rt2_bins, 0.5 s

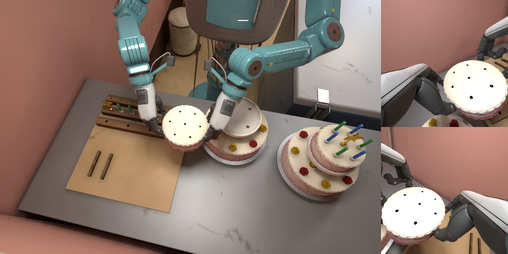R 633 -122 229, -3 32 -95, 100 10 0, 28, tips 13 17 124, 15 77 125, 6 44 73. L 622 12 229, 3 -32 -95, -100 -10 0, 32, tips 12 -14 124, 14 -78 126, 6 -44 71. Base. Camera 930 40 842, -44 -11 -89, -24 97 0

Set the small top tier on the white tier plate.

0 128 128 128 128 128 128 182 128 128 128 128 128 128 128 128 128 128 128 128 128 128 128 211 128 124 128 128 130 128 128 128 126 114 142 132
